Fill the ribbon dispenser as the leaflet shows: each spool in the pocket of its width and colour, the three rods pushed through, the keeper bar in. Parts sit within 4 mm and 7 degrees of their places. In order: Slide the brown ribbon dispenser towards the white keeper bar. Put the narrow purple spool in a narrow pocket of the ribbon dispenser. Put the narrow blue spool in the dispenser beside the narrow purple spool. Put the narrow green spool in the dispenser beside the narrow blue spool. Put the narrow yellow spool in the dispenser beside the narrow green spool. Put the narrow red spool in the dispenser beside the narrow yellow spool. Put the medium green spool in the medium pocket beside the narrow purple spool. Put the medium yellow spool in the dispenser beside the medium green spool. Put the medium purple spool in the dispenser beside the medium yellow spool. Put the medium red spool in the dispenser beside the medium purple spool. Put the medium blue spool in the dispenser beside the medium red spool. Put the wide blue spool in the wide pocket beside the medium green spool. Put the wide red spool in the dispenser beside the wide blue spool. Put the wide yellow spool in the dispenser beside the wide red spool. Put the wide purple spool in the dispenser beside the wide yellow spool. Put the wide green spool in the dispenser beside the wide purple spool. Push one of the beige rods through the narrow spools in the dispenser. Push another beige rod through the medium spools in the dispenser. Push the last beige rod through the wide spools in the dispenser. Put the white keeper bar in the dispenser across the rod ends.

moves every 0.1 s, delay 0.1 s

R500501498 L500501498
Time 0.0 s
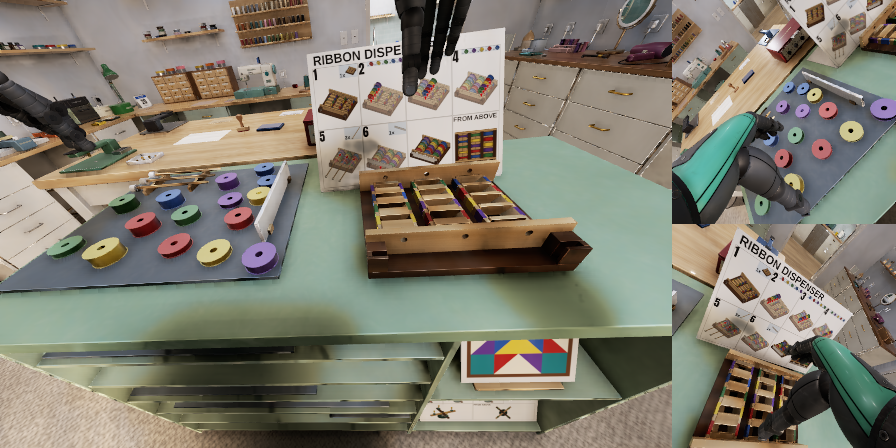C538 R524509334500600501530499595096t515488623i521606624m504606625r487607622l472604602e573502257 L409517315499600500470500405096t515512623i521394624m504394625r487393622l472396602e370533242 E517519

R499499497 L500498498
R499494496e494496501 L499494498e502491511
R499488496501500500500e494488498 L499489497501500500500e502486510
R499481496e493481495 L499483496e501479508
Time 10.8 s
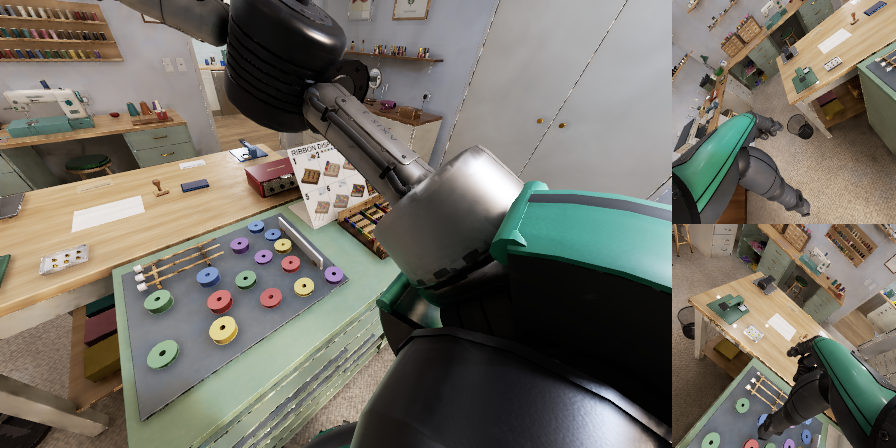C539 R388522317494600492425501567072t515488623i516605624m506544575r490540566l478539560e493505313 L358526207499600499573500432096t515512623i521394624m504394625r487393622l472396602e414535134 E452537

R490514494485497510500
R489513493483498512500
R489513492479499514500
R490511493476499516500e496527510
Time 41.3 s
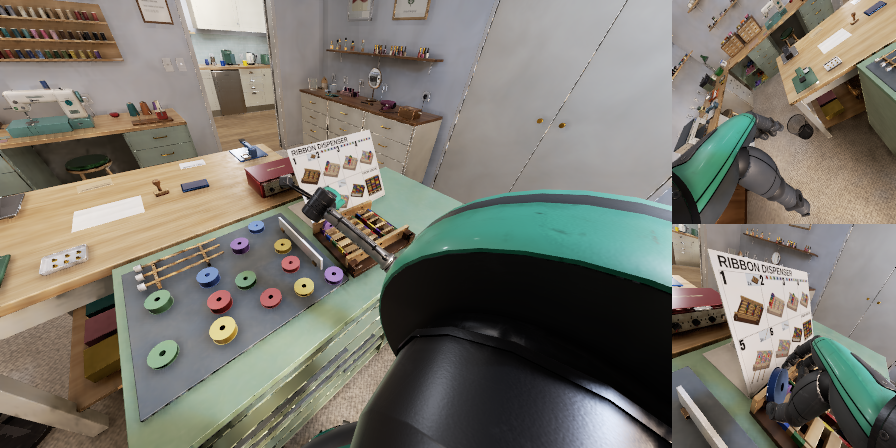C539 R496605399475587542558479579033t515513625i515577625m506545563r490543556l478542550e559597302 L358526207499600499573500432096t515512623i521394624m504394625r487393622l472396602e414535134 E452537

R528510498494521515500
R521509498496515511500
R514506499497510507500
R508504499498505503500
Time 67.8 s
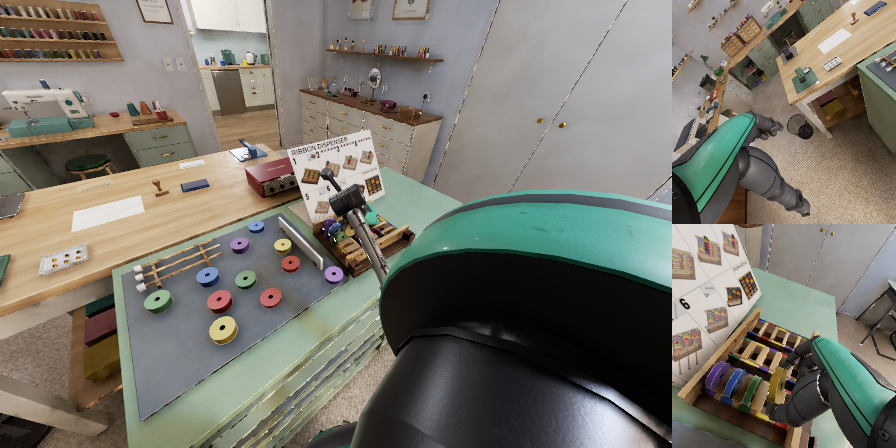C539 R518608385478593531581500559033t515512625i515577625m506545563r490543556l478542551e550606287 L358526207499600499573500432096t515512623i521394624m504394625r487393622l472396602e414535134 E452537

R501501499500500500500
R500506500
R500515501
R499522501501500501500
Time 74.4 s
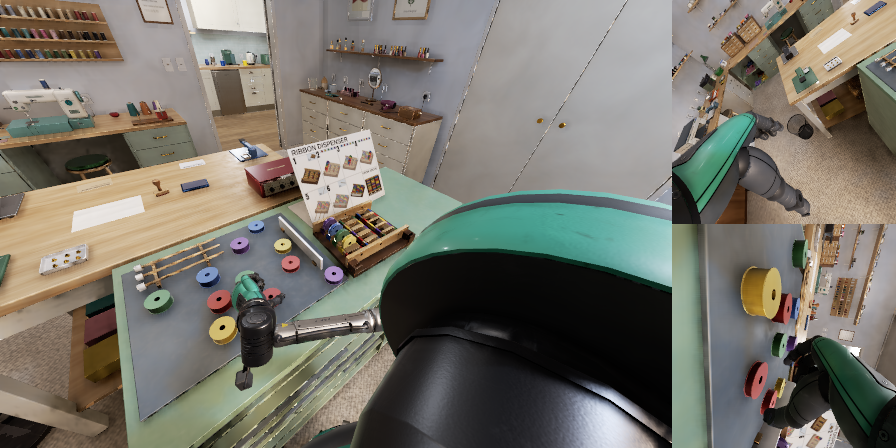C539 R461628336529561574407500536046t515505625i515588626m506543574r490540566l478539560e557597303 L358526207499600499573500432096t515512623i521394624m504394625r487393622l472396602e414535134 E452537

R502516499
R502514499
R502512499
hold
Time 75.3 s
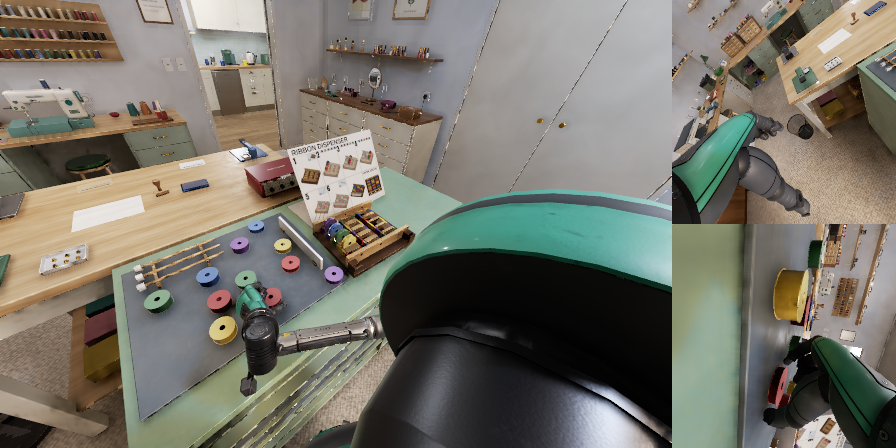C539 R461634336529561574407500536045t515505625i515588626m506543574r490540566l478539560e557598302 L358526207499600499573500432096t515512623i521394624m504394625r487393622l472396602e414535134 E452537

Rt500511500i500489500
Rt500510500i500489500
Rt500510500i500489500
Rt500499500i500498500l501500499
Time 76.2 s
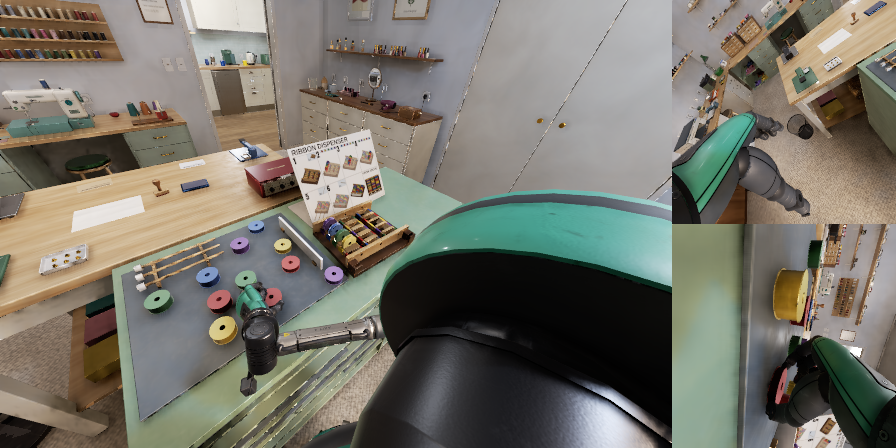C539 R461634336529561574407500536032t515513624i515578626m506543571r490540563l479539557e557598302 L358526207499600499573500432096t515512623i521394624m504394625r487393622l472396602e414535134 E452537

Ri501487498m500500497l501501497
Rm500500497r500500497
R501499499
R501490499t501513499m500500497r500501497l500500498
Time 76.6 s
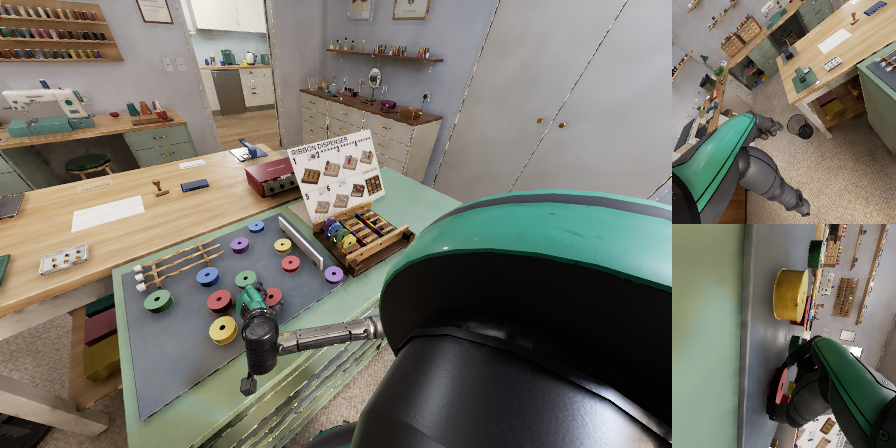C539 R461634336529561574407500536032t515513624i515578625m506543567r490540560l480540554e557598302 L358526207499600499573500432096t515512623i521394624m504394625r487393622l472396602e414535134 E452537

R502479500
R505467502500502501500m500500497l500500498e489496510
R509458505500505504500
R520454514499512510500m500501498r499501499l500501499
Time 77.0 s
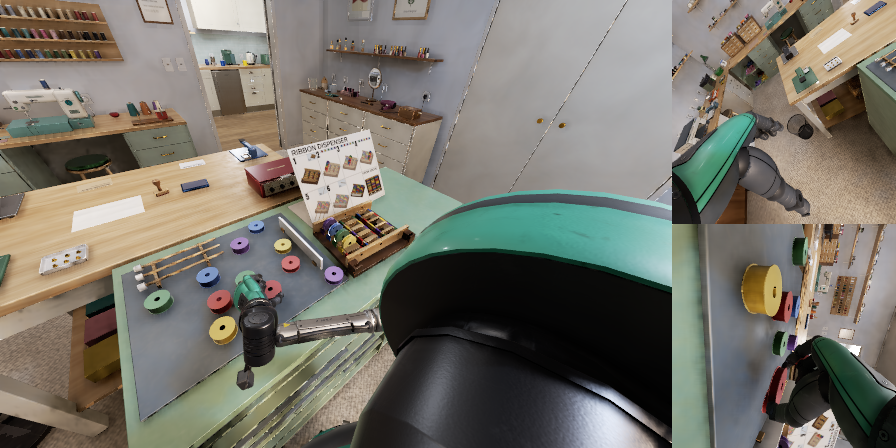C539 R463621337529562573408497539032t515513624i515578625m506543564r491541557l479540552e558596305 L358526207499600499573500432096t515512623i521394624m504394625r487393622l472396602e414535134 E452537

R532456522498519515500
R540458527497523519500
R543460529498526521500m500501500r500501499l500501499
R543469528498527522500
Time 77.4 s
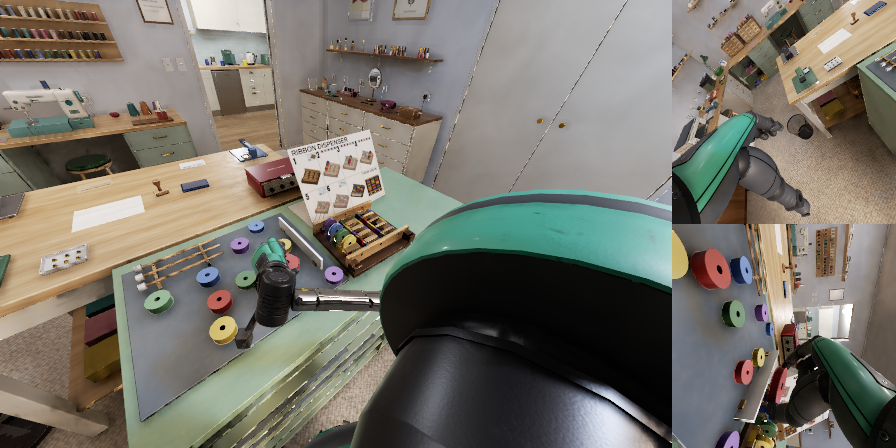C539 R477603347532572561427477565033t515513624i515578625m506544563r490541557l479541551e566593305 L358526207499600499573500432096t515512623i521394624m504394625r487393622l472396602e414535134 E452537

R540479527497528523500e501503496
R538489525497528523500
R536495523497529523500
R535501522497529523500
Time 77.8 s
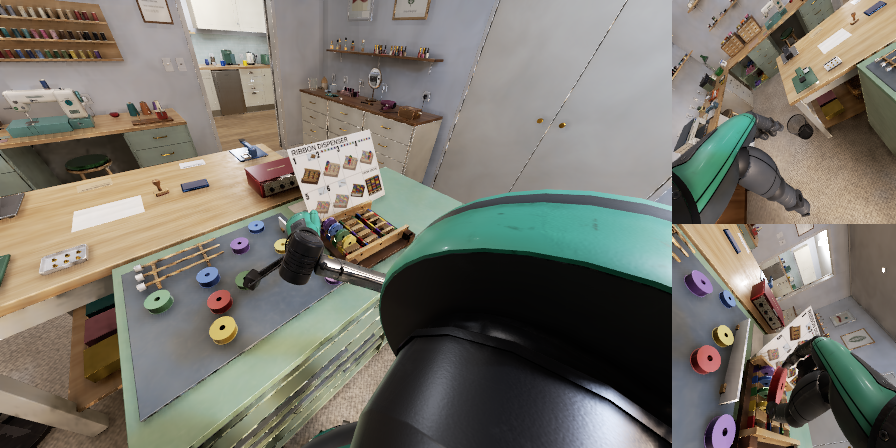C539 R492597357526585546469463587033t515513624i515578625m506545563r490542556l478542551e571594300 L358526207499600499573500432096t515512623i521394624m504394625r487393622l472396602e414535134 E452537

R534505521497528523500
R533508520497528523500
R532510520497528523500
R531512519497529523500e475513491
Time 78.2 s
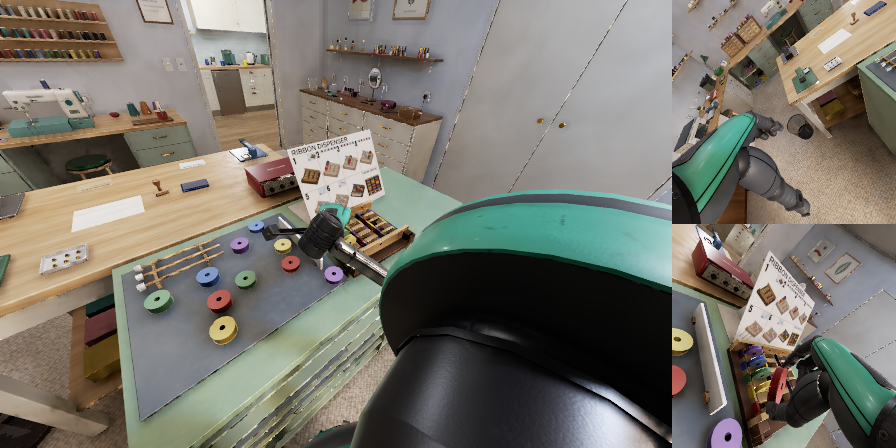C539 R505599366511593534518464592033t515513624i515578625m506545563r490542556l478542551e569600290 L358526207499600499573500432096t515512623i521394624m504394625r487393622l472396602e414535134 E452537

R531514518497528523500e473512494
R531515518497528524500e470512495
R530517517497528523500e468511497
R526515514497525521500e469508501
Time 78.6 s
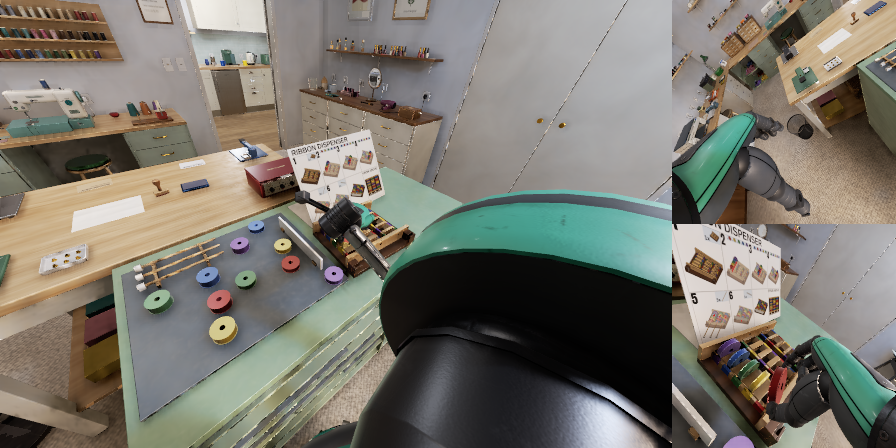C539 R516604373491595529562482577033t515513624i515578625m506545563r490542556l478542551e562604283 L358526207499600499573500432096t515512623i521394624m504394625r487393622l472396602e414535134 E452537

R522514512498521518500
R516511508498516513500
R511508505499510508500
R506505502500505504500
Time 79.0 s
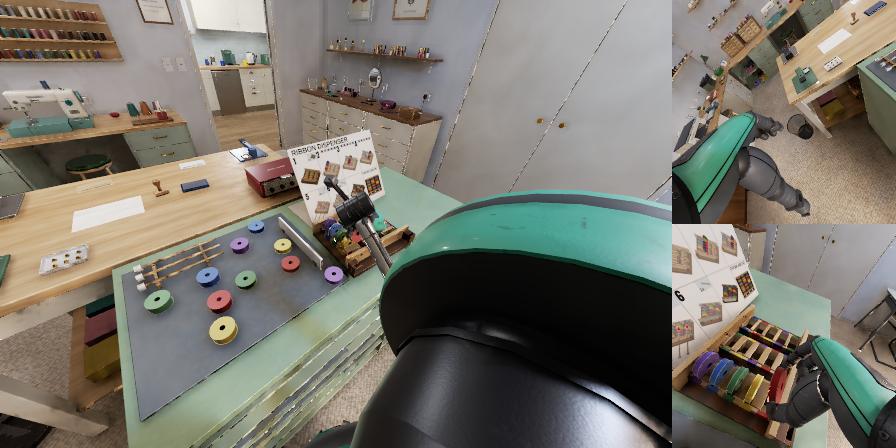C539 R523608377479593530580499560033t515513624i515578625m506545563r490542556l478542551e555607281 L358526207499600499573500432096t515512623i521394624m504394625r487393622l472396602e414535134 E452537

hold
R502501499
hold
R502503499
R501510499501500501500
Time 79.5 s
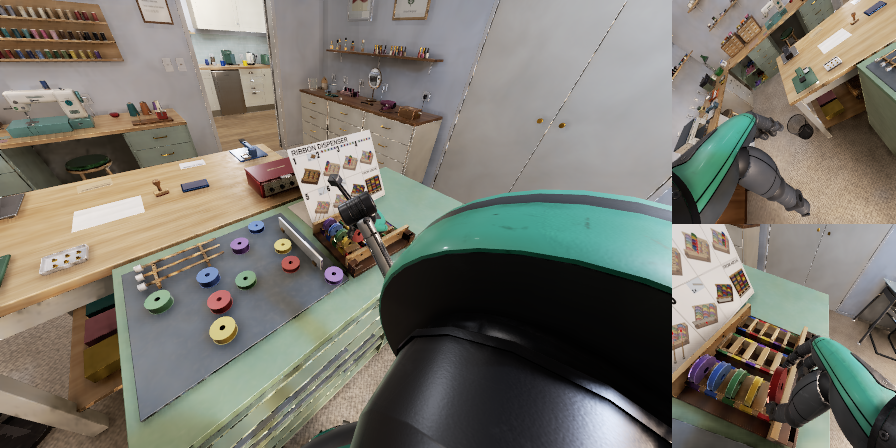C539 R523608378479593531581499559033t515513624i515578625m506545563r490542556l478542551e555607280 L358526207499600499573500432096t515512623i521394624m504394625r487393622l472396602e414535134 E452537

R500518500501499502500
R499524501502498503500
R500525501e498501500
R500520500502499502500e500499506
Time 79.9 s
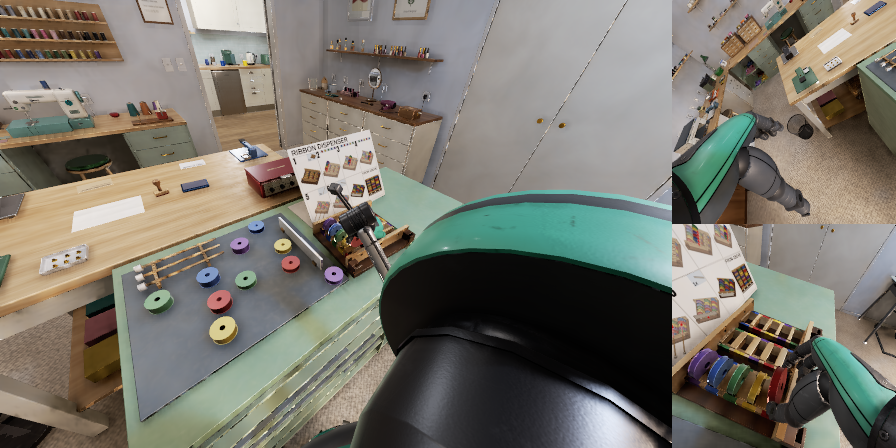C539 R522617379476591532580500560033t515513624i515578625m506545563r490542556l478542551e557607276 L358526207499600499573500432096t515512623i521394624m504394625r487393622l472396602e414535134 E452537

R501513499e501498510
R501508499e497499513
R501506500501500501500e494500512
R502505498504500503500e500499507
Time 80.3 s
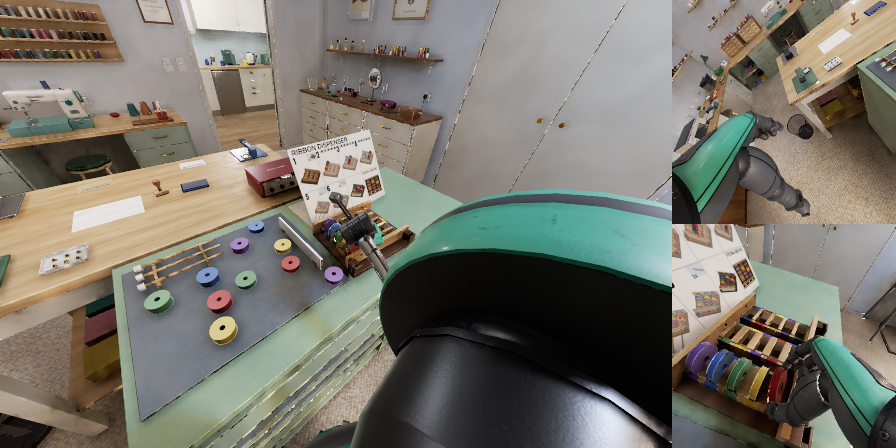C539 R522621379474591534580500560033t515513624i515578625m506545563r490542556l478542551e560606275 L358526207499600499573500432096t515512623i521394624m504394625r487393622l472396602e414535134 E452537

R504506495507500505500e504499498
R505508493509500507500e504499492
R505509493509500507500e507498493
R505508494509500507500e509497497
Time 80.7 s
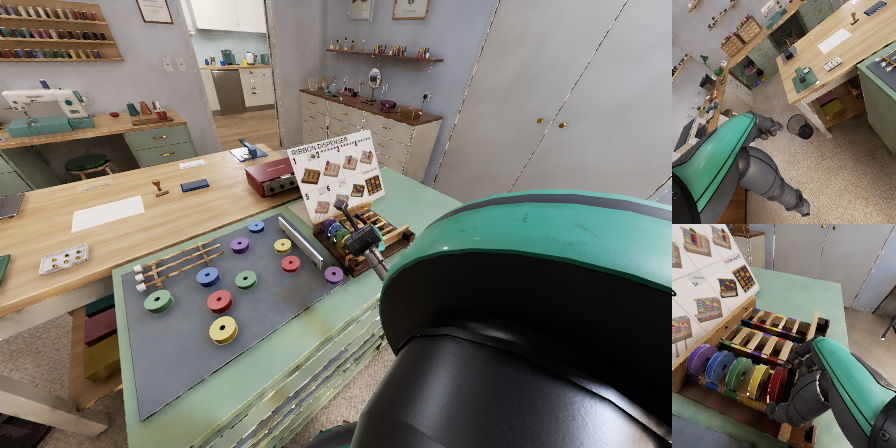C539 R523623378467584544580499560033t515513624i515578625m506545563r490542556l478542551e566605267 L358526207499600499573500432096t515512623i521394624m504394625r487393622l472396602e414535134 E452537

R504508495507500506500e506498500
R503506497504500504500e499501506
hold
hold
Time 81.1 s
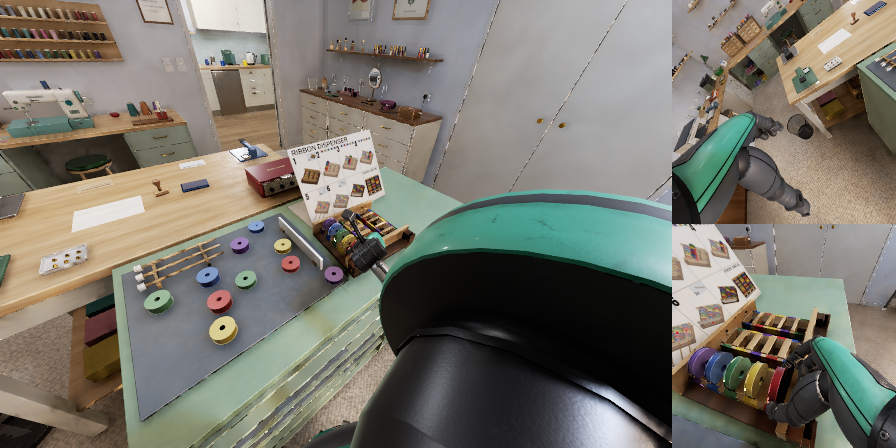C539 R523624377463579549580500560033t515513624i515578625m506545563r490542556l478542551e570603263 L358526207499600499573500432096t515512623i521394624m504394625r487393622l472396602e414535134 E452537

hold
Rt500506500i500494500
Rt501500500i500499500
Rt500499500i500501500
Rt500498500i500502500
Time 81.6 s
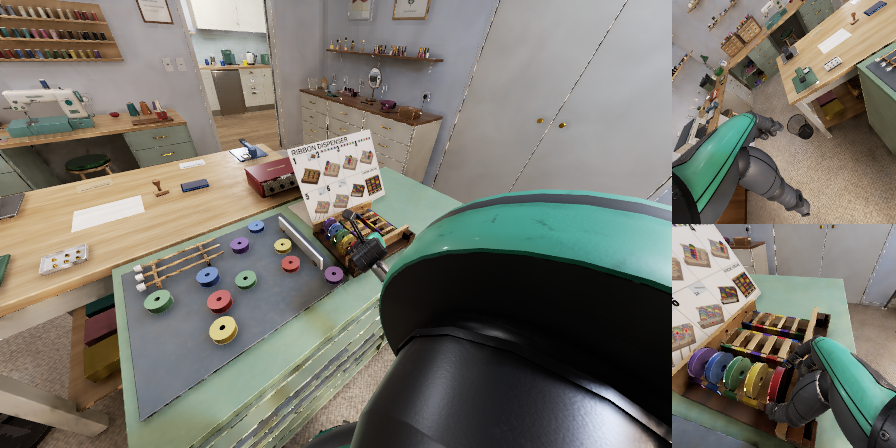C539 R523624377463579549580500560035t515512624i515578626m506545563r490542556l478542551e570603263 L358526207499600499573500432096t515512623i521394624m504394625r487393622l472396602e414535134 E452537

Ri500502500
Rt500497500i500503500
Rt500493500i500508500m500499504r500500503l500499503
Rt500494500i500508500m500500506r500499504
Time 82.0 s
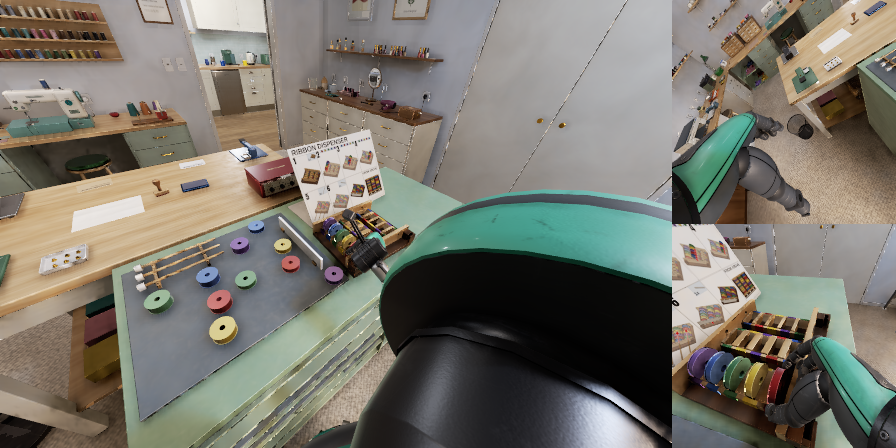C539 R523624377463579549580500560038t515510624i515581626m506545563r490542556l478541551e570603263 L358526207499600499573500432096t515512623i521394624m504394625r487393622l472396602e414535134 E452537

Rt500496500m500500506r500498508l501498506
Rt500499500m500500506l500499504
Rm500499505l500500502
Rm500499504r500500502l500500502
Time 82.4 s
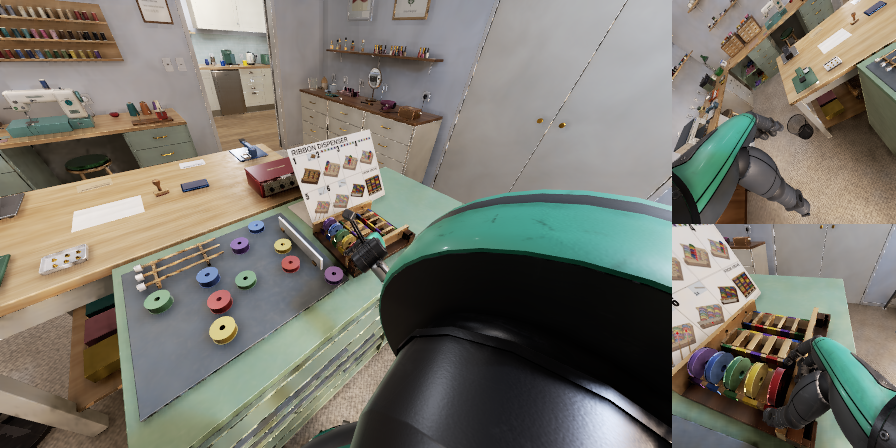C539 R523624377463579549580500560047t515505624i515588626m506544571r490540564l478539557e570603263 L358526207499600499573500432096t515512623i521394624m504394625r487393622l472396602e414535134 E452537

R502496498r500500502
R502486498m500500501
R500474499500499499500l500500502
R497464498500498498500e491503530
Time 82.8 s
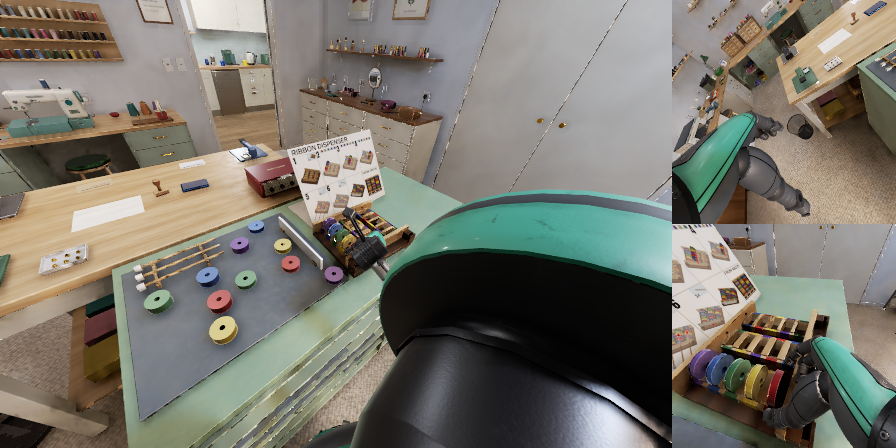C539 R523620377463579549580500560046t515505625i515588626m506544574r490540566l478539558e570603265 L358526207499600499573500432096t515512623i521394624m504394625r487393622l472396602e414535134 E452537

R488465495501494493500
R474475491502486484500
R463487487502480477500
R458494485502478474500e494495546
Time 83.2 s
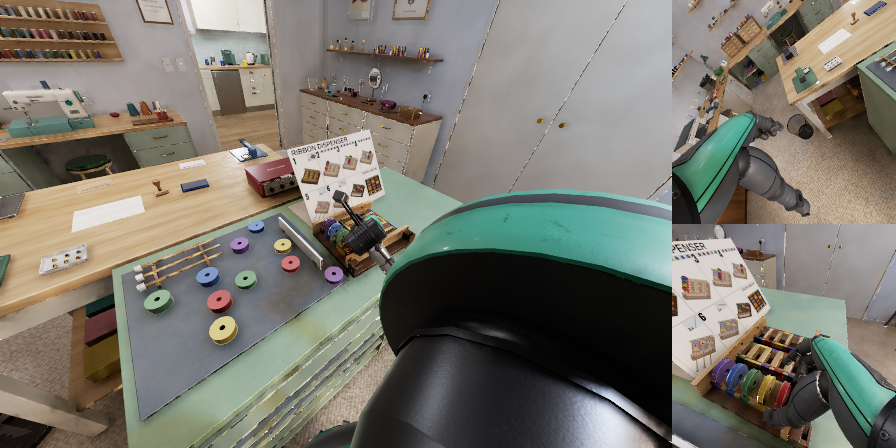C539 R515607375470583546569486571046t515505625i515589626m506544574r490540566l478539560e572602274 L358526207499600499573500432096t515512623i521394624m504394625r487393622l472396602e414535134 E452537

R456499485502477474500e490494548
R456501485502476474500e483494548
R456503484501476473500
R455505484501476473500
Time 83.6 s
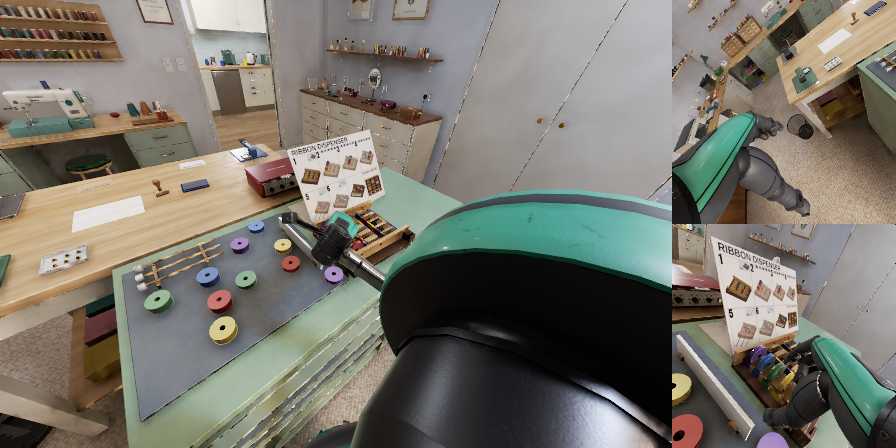C539 R497606368490590542532464587046t515505625i515589626m506544574r490540566l478540560e571599290 L358526207499600499573500432096t515512623i521394624m504394625r487393622l472396602e414535134 E452537

R455507484502476474500
R455508484502476474500
R455510483502476474500
R455511483501476474500
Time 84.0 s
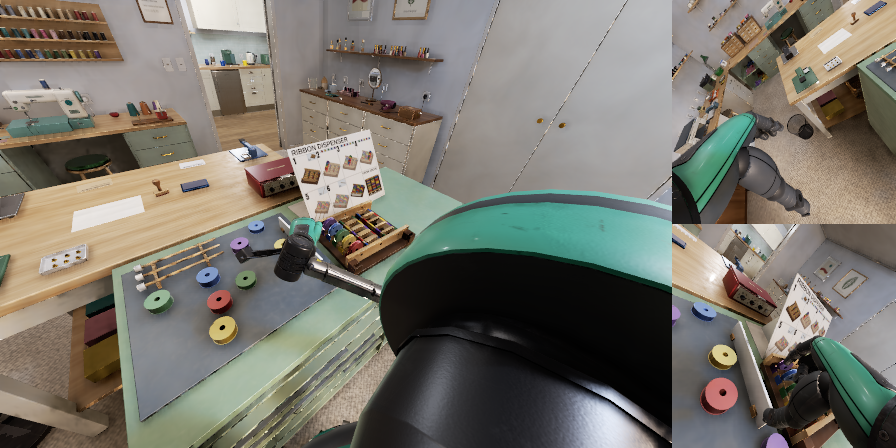C539 R479609362512589544485458589046t515505625i515589626m506544574r490540566l478540560e561598301 L358526207499600499573500432096t515512623i521394624m504394625r487393622l472396602e414535134 E452537

R455513483501476474500
R454513483501476474500
R455514482501476474500e453495515
R455515482501476475500
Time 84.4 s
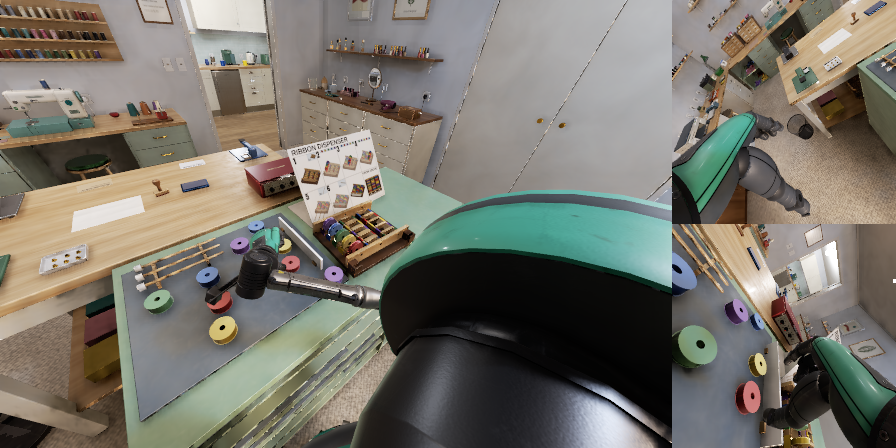C539 R460614356530579553442471576046t515505625i515589626m506544574r490540566l478540560e546597307 L358526207499600499573500432096t515512623i521394624m504394625r487393622l472396602e414535134 E452537

R459514483501477477500
R465512485501480480500
R473510488500485485500
R481507491500490490500
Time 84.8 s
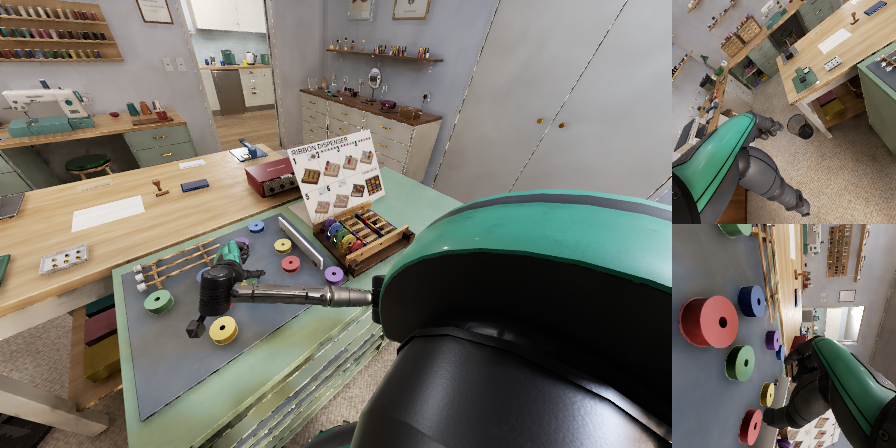C539 R444619351537567565417494555046t515505625i515589626m506544574r490540566l478540560e534595309 L358526207499600499573500432096t515512623i521394624m504394625r487393622l472396602e414535134 E452537

R490504494500494494500
R497502497500497498500
R500501499
hold
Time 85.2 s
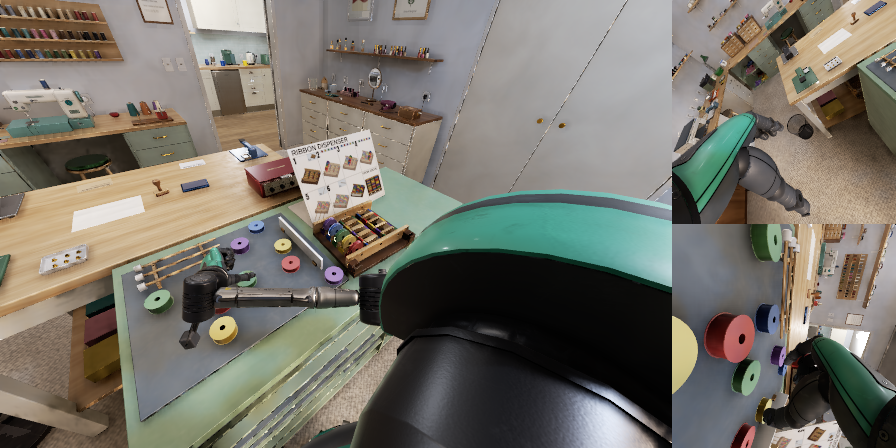C539 R440620350538564567413501548046t515505625i515588626m506544574r490540566l478540560e531595309 L358526207499600499573500432096t515512623i521394624m504394625r487393622l472396602e414535134 E452537

hold
hold
R502508499
R502515499
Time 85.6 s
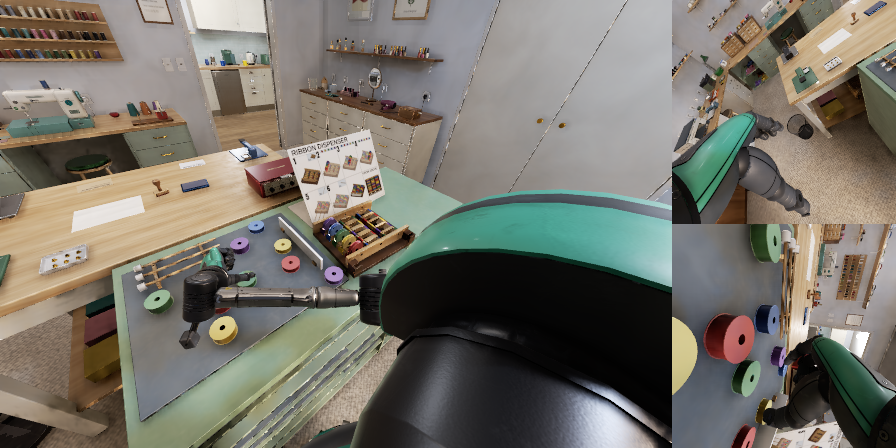C539 R440621350537564567413500548046t515505625i515589626m506544574r490540566l478540560e532595309 L358526207499600499573500432096t515512623i521394624m504394625r487393622l472396602e414535134 E452537

R502520499500499501500
R502521500
R502520500
R502516499
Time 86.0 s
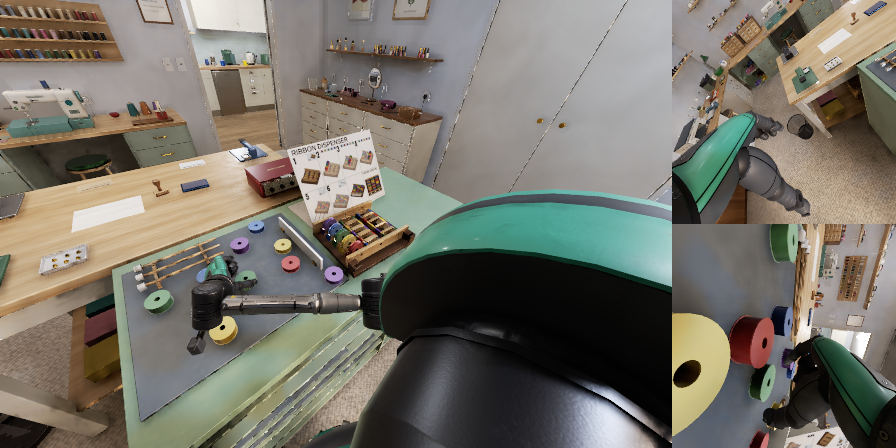C539 R440629350536564567412500548046t515505625i515589626m506544574r490540566l478540560e533596307 L358526207499600499573500432096t515512623i521394624m504394625r487393622l472396602e414535134 E452537

R502512499
R501510499
R501506499499500500500
hold
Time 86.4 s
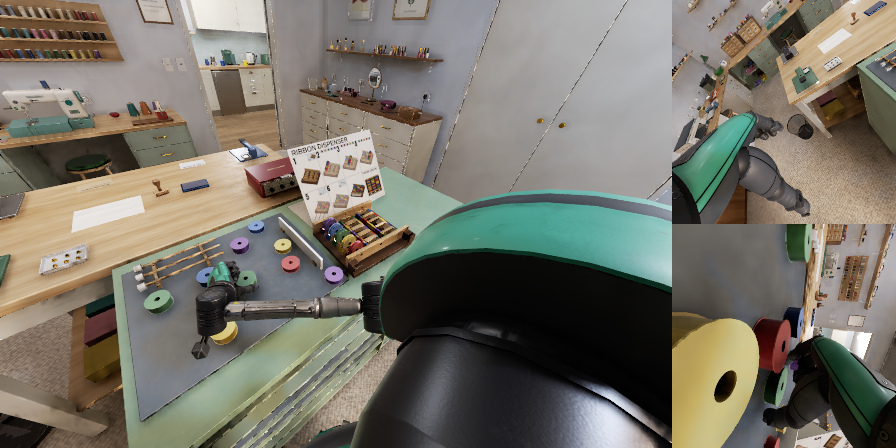C539 R440633350536565567412500548046t515505625i515588626m506544574r490540566l478540560e533597306 L358526207499600499573500432096t515512623i521394624m504394625r487393622l472396602e414535134 E452537

hold
hold
Rt500505500i500495500
Rt500510500i500490500
Rt500511500i500489500
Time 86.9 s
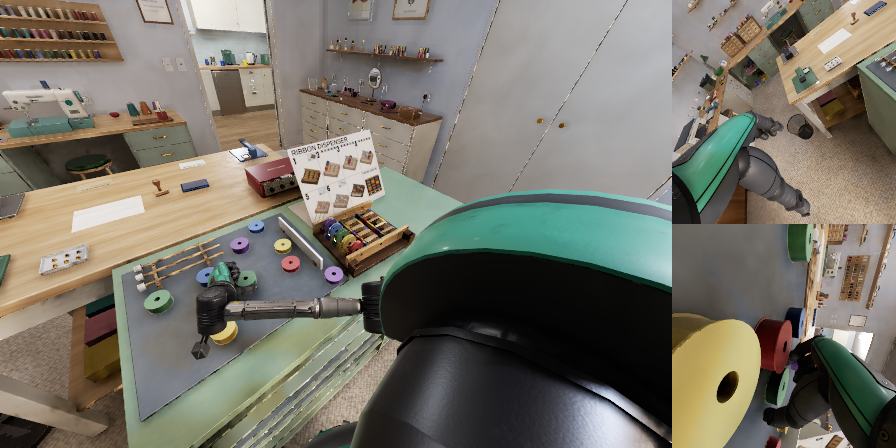C539 R440633350536565567412500548040t515509625i515584626m506544574r490540566l478540560e533597306 L358526207499600499573500432096t515512623i521394624m504394625r487393622l472396602e414535134 E452537

Rt500510500i500489500
Rt499500500i501499500
Rt500502500i501496500r500500499
Rt500507499i501492499m500500497r500500497l501500498
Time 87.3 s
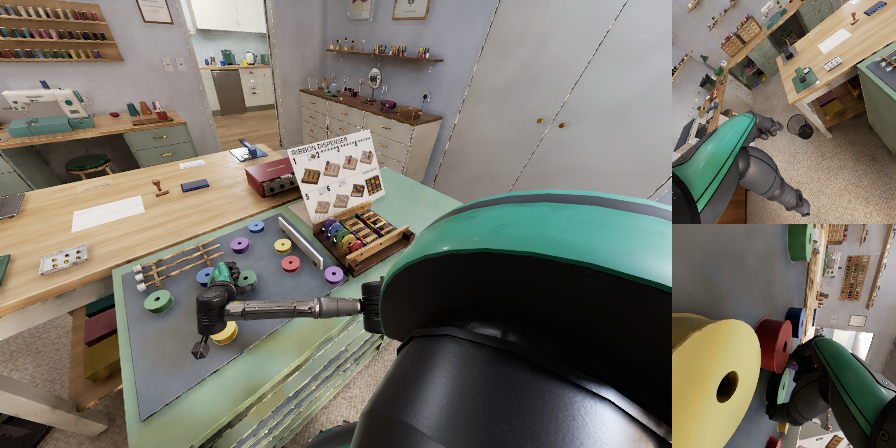C539 R440633350536565567412500548034t515512625i515580626m506544574r490540566l478540560e533597306 L358526207499600499573500432096t515512623i521394624m504394625r487393622l472396602e414535134 E452537

Rt501511499i501488499
Rm500500497r500500497l501501497
Rt501513498i501487498m500500497r500500497
Rm500500497r500500497l501500498
Rm500500497r500500497l500500498
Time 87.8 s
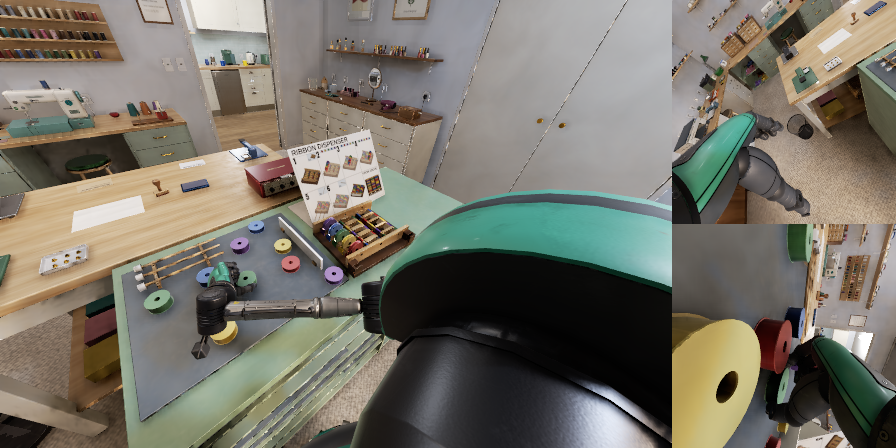C539 R440633350536565567412500548033t515513624i515578626m506544569r490540561l479540556e533597307 L358526207499600499573500432096t515512623i521394624m504394625r487393622l472396602e414535134 E452537

Rt501512499m500500497r500500497l500500498
R501495499
R501486499m500500497r500501497l500501498
R503473501501501501500
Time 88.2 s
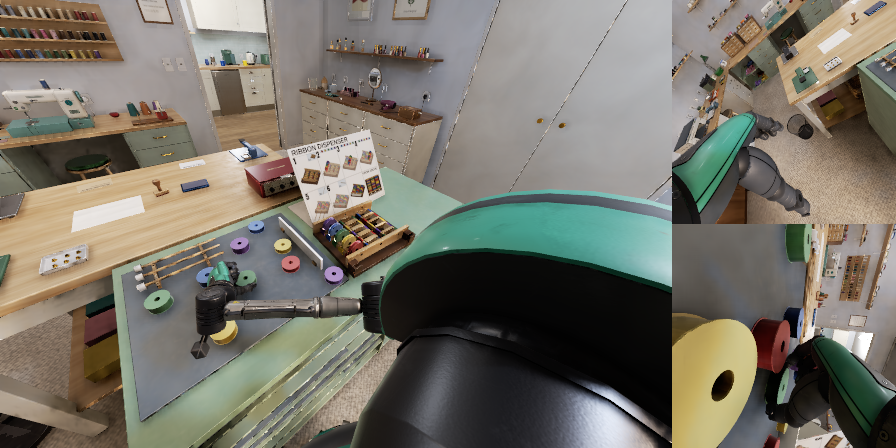C539 R440631350536565567412500548033t515513624i515578625m506544566r490540558l479541554e533597307 L358526207499600499573500432096t515512623i521394624m504394625r487393622l472396602e414535134 E452537

R506462504500503503500t501513499m500500497l500501498e490491510
R515458511500508507500e495491511
R527461523499516514500m500501498r499501499l500501498e502493510
R536466532498522519500
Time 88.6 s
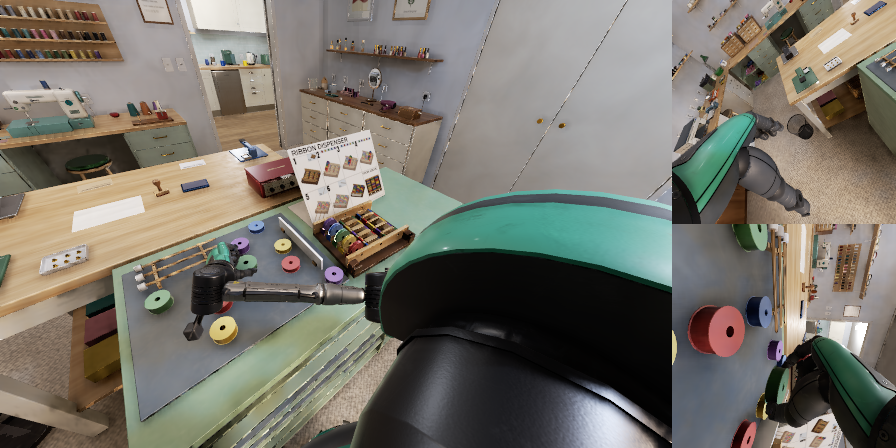C539 R446615355536569562419491558033t516513624i515578625m506544563r490541557l478542552e536594311 L358526207499600499573500432096t515512623i521394624m504394625r487393622l472396602e414535134 E452537

R542467537498525522500
R544469538499526523500r500502499
R545472538499527523500
R545478538499527523500
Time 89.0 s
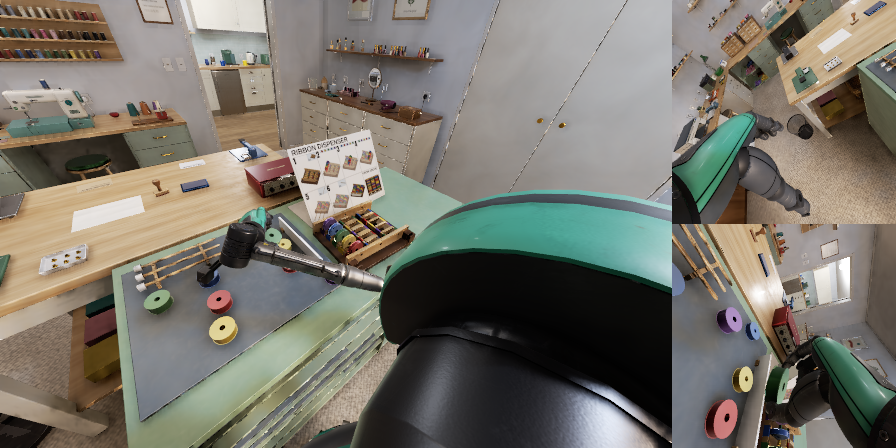C539 R463602370531582547452471583033t516513624i515578625m506545562r490543556l478542551e545594312 L358526207499600499573500432096t515512623i521394624m504394625r487393622l472396602e414535134 E452537

R546484538499527524500
R546492539499527524500e500499501
R546498538498526524500
R547502538498526523500
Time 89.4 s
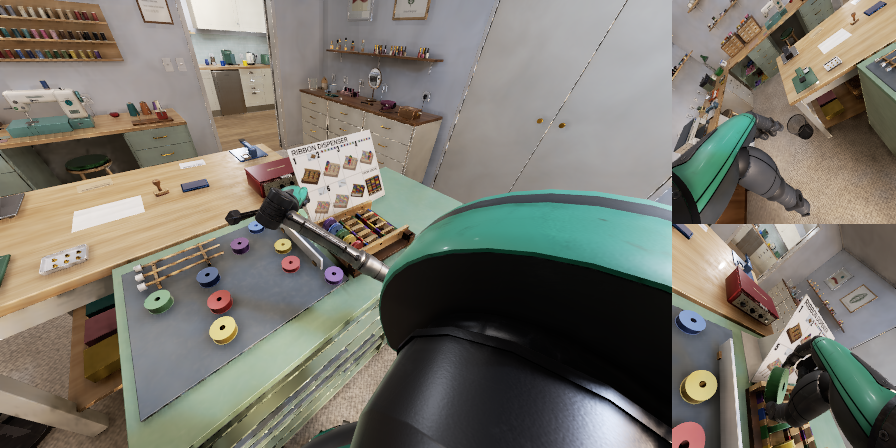C539 R481597386516592536498463593033t516513624i515578625m506545562r490543555l478542551e551594310 L358526207499600499573500432096t515512623i521394624m504394625r487393622l472396602e414535134 E452537

R547506537498527523500
R546510537499527524500
R546513537499527524500
R545516536498526523500e483498506
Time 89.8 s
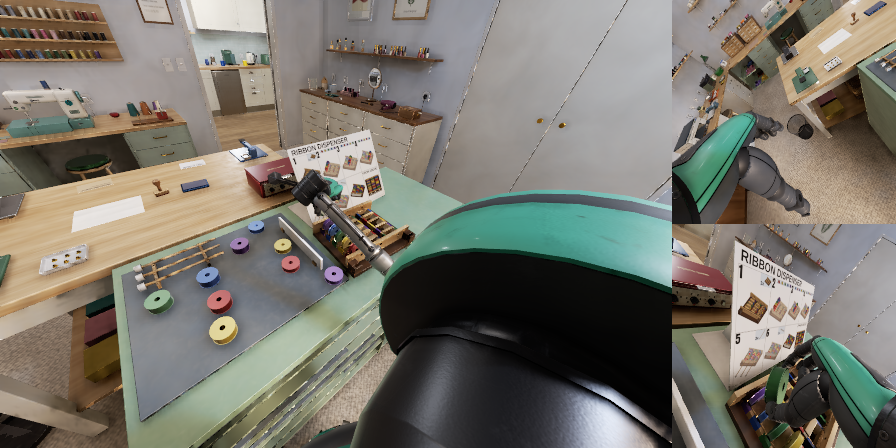C539 R500600402496595532544473586033t516513624i515578625m506545562r490543555l478542551e551596307 L358526207499600499573500432096t515512623i521394624m504394625r487393622l472396602e414535134 E452537

R543518534498525523500e482495510
R539518530499523520500
R533516525499519517500
R525513518500514513500
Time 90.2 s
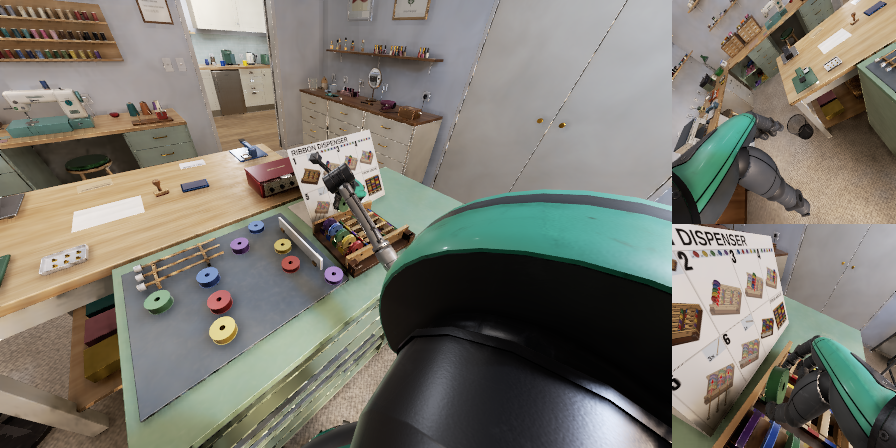C539 R515606415479592534575493566033t516513624i515578625m506545562r490543555l478542551e548596308 L358526207499600499573500432096t515512623i521394624m504394625r487393622l472396602e414535134 E452537

R516510511500510509500
R509506506500506505500
hold
R502502499
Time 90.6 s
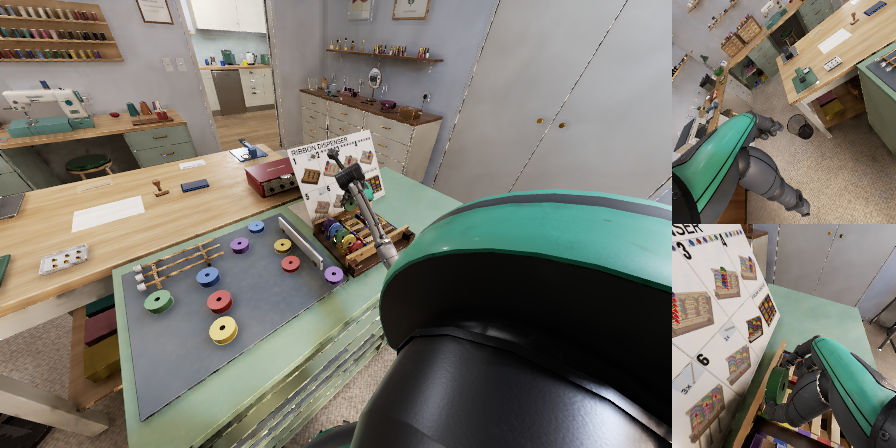C539 R520609419474590536581500559033t516513624i515578625m506545562r490543555l478542551e546596309 L358526207499600499573500432096t515512623i521394624m504394625r487393622l472396602e414535134 E452537

hold
hold
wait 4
R500509499
R498518501
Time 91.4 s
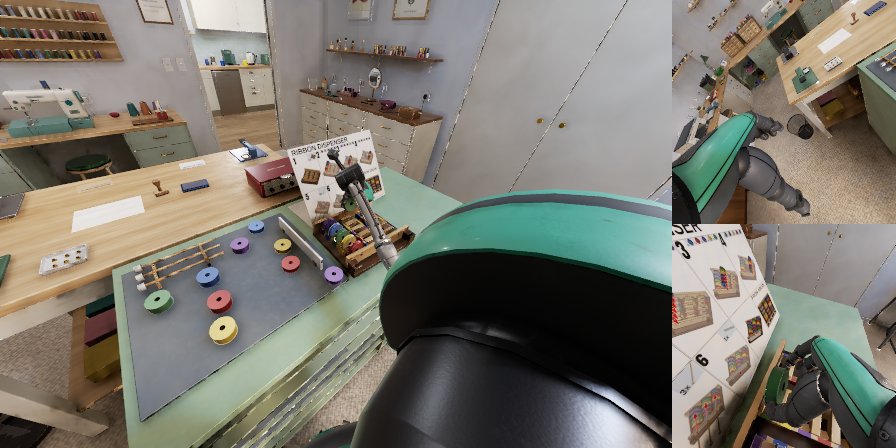C539 R519610419474590536581500559033t516513624i515578625m506545562r490543555l478542551e546596309 L358526207499600499573500432096t515512623i521394624m504394625r487393622l472396602e414535134 E452537

R498524501501500501500
R498524501
R499519500
R500512499
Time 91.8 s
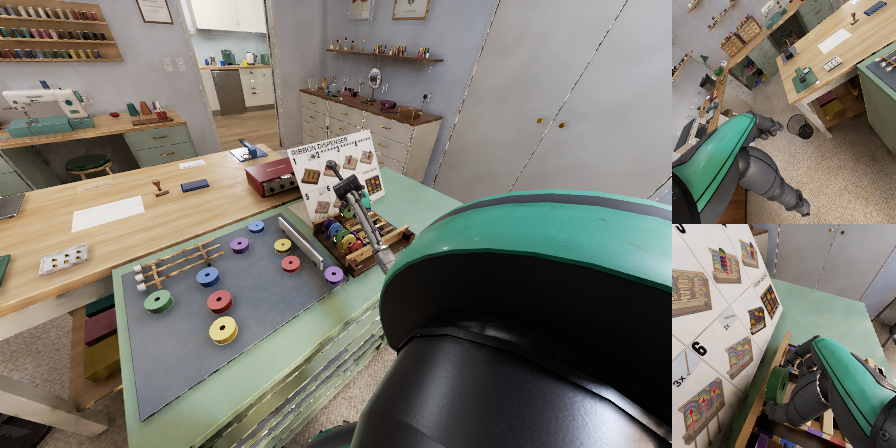C539 R518619420474589537581500559033t516513624i515578625m506545562r490543555l478542551e546597307 L358526207499600499573500432096t515512623i521394624m504394625r487393622l472396602e414535134 E452537

R501507499
R501505499500500501500
R502505498503500503500
R504506496506500505500
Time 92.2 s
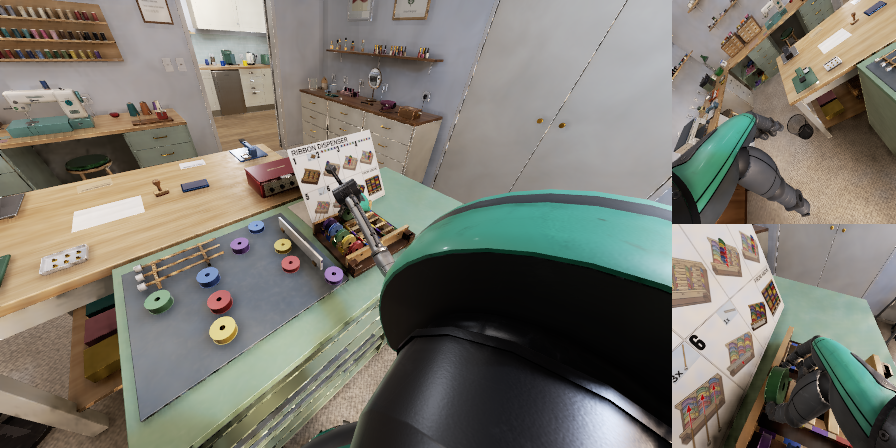C539 R518621421472588538581500559033t515513624i515578625m506545562r490543555l478542551e546598306 L358526207499600499573500432096t515512623i521394624m504394625r487393622l472396602e414535134 E452537

R504507494508500506500
R505508493509500507500
R504509494509500506500
R504508495507500506500e499502497
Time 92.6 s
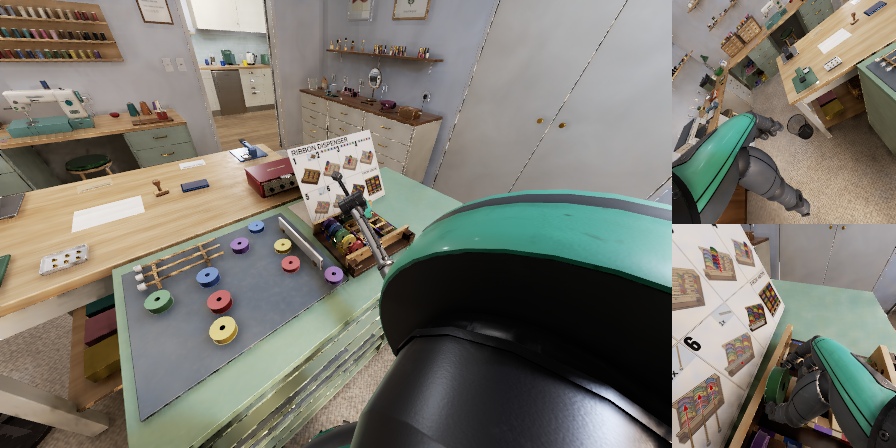C539 R519624419465580548581500559033t515513624i515578625m506545562r490543555l478542551e549601299 L358526207499600499573500432096t515512623i521394624m504394625r487393622l472396602e414535134 E452537

R503505496504500504500
hold
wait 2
Rt500506500i500494500
Rt501500500i500499500
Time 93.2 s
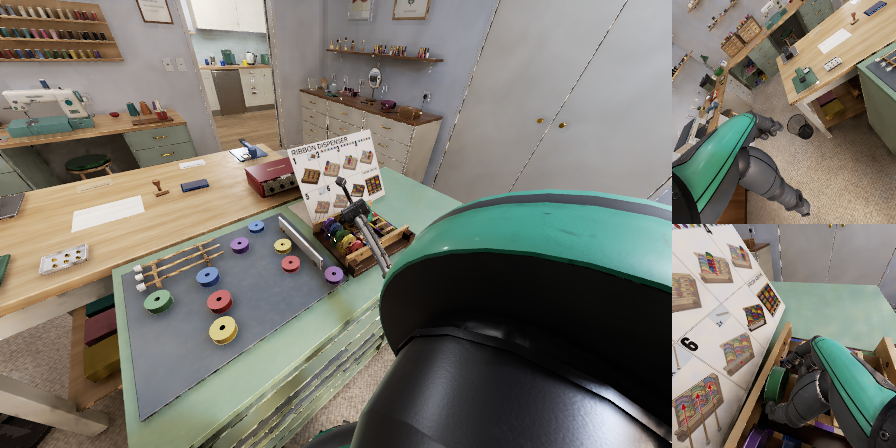C539 R519625419462577551581500559034t515513624i515578625m506545562r490543555l478542551e551602297 L358526207499600499573500432096t515512623i521394624m504394625r487393622l472396602e414535134 E452537

Rt500499500i500501500
Rt500498500i500501500
Rt500498500i501502500
Rt500497500i500503500
